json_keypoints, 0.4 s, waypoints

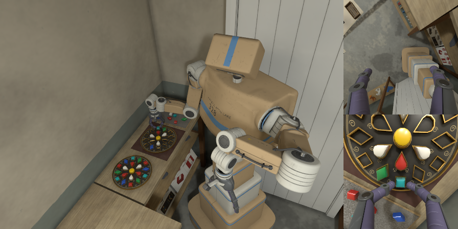R 210 -546 796, 0 0 -100, 87 -49 0, 25, tips 0 -21 146, 0 21 147. L 313 264 1110, 0 0 -100, 0 -100 0, 126, tips 0 75 146, 0 -74 147. Base. Camera 662 647 2001, -33 -68 -66, -84 52 -12
{"right": {"points": [210.7, -546.4, 916.1, 190.8, -535.3, 796.1, 230.1, -557.1, 796.0], "thumb": [0.0, -20.9, 145.7], "index": [0.0, 20.7, 146.6]}, "left": {"points": [312.9, 264.2, 1229.9, 312.8, 191.0, 1110.0, 312.6, 337.1, 1109.9], "thumb": [0.0, 74.6, 146.0], "index": [0.0, -74.0, 146.6]}, "base": [0.0, 0.0, 0.000]}

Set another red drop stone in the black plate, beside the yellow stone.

{"right": {"points": [184.3, -558.5, 942.7, 163.3, -548.3, 822.7, 204.5, -568.4, 822.6], "thumb": [0.0, -21.5, 145.7], "index": [0.0, 20.6, 146.5]}, "left": {"points": [312.7, 264.2, 1230.0, 312.8, 191.0, 1110.1, 312.6, 337.1, 1109.9]}}
